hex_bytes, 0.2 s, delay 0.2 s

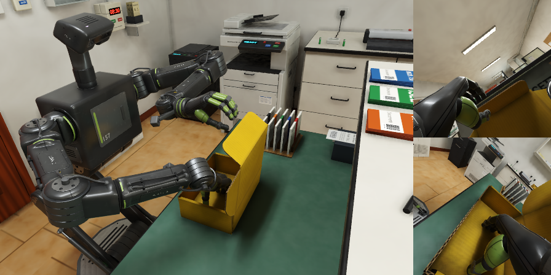R -9 644 675, 2 100 2, 41 -2 91, 91, tips 15 -6 124, 21 99 125, 4 100 125, -13 100 122, -28 99 105. L 40 383 712, 77 44 -46, -38 90 22, 27, tips 15 -27 124, 21 -69 125, 4 -69 125, -12 -68 122, -27 -70 109. Base. Camera 1460, -2 52 85, 100 5 0

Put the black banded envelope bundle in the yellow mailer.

8008008008008008003528008008008008008008008008008008008008008008008027F77F87EC800808B8F800800800800800800800800800800800800800800800800800800
